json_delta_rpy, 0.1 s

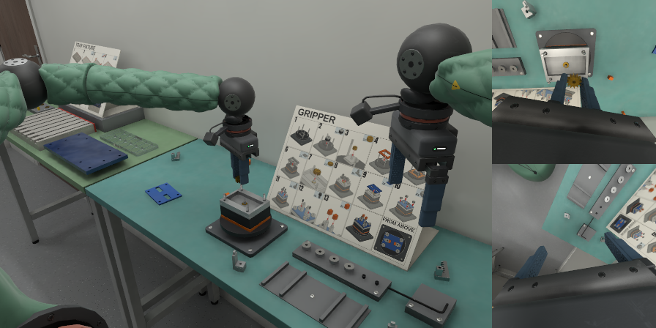R 571 -353 1152, 0 0 -100, 87 50 0, 110. L 749 54 1004, 0 1 -100, 50 86 1, 26. Camera 6 -389 1487, 77 44 -46, 47 -88 -5

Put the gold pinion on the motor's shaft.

{"left": {"position": {"x": -1.8, "y": -3.9, "z": -3.3}, "grip": 0.00}}
